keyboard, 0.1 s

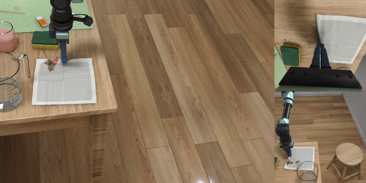R -154 852 894, 0 100 0, 14 0 -99, 2. Camera 1649, 8 74 67, 99 -11 0

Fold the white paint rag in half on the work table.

> d2 r2 s11 k4 l1 x2
